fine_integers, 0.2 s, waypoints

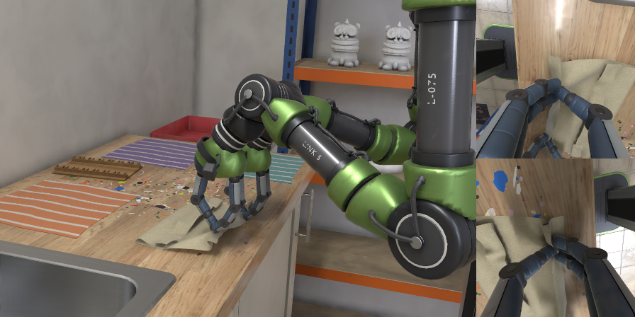R 372 -71 928, -2 0 -100, -99 11 2, 0, tips 0 -7 146, 12 4 147, -12 4 147. L 379 92 962, 0 0 -100, 100 1 0, 0, tips 0 7 145, 12 -1 146, -12 -3 147. Base. Camera 86 950 1330, 28 -92 -27, -95 -30 5
37193,-7103,92757,20927,-23275,-236,0,0,-748,14575,1152,421,14688,-1151,440,14717,37855,9197,96164,-22069,-22344,7,0,0,675,14508,1152,-106,14586,-1152,-308,14654,0,0,0

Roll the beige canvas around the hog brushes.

37173,-7126,92964,20898,-23246,-257,0,0,1104,13575,1152,-1080,13938,-1151,-1111,13968,37892,9196,96152,-22068,-22342,9,0,0,-1153,13538,1152,1134,13951,-1151,1226,13873,0,-2,0
